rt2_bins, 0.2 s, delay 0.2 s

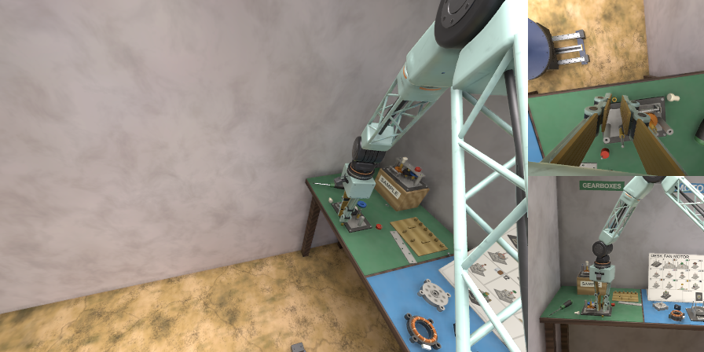R 745 270 889, 1 0 -100, 88 48 1, 22. Camera 53 255 1598, 66 41 -63, 53 -85 0

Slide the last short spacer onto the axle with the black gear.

0 128 128 127 127 128 129 223
